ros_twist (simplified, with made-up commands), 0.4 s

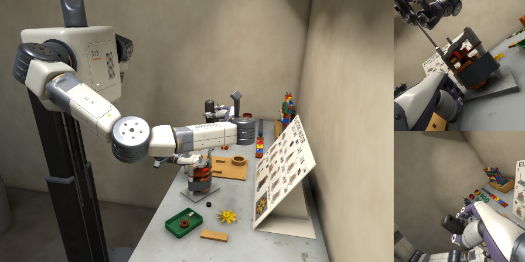R 495 65 320, -89 42 -15, 43 90 1, 25, tips 17 23 125, 24 64 126, 7 63 125, -10 43 56, -22 41 51. L 465 91 18, 63 -11 -77, -76 13 -64, 0, tips 21 -44 80, 17 -48 125, 6 -44 74, -10 -41 66, -22 -39 60. Base. Camera 668 -846 644, -22 89 -39, 97 24 -1

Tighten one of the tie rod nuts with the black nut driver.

right_twist: {linear: {x: 0.001, y: -0.002, z: 0.001}, angular: {x: -0.01, y: 0.01, z: -0.48}}
right_gripper: {position: 0.010}
right_thumb: {thumb_x: 0.000, thumb_y: 0.002, thumb_z: 0.000}
right_index: {index_x: 0.000, index_y: -0.002, index_z: 0.000}
right_middle: {middle_x: 0.000, middle_y: 0.000, middle_z: 0.000}
right_ring: {ring_x: 0.000, ring_y: 0.000, ring_z: 0.000}
right_little: {little_x: 0.000, little_y: 0.000, little_z: 0.000}
left_twist: {linear: {x: 0.000, y: 0.000, z: 0.000}, angular: {x: 0.00, y: 0.00, z: 0.00}}
left_gripper: {position: 0.000}
left_thumb: {thumb_x: 0.000, thumb_y: 0.000, thumb_z: 0.000}
left_index: {index_x: 0.000, index_y: 0.000, index_z: 0.000}
left_middle: {middle_x: 0.000, middle_y: 0.000, middle_z: 0.000}
left_ring: {ring_x: 0.000, ring_y: 0.000, ring_z: 0.000}
left_little: {little_x: 0.000, little_y: 0.000, little_z: 0.000}
cmd_vel: {linear: {x: 0.000, y: 0.000}, angular: {z: 0.000}}
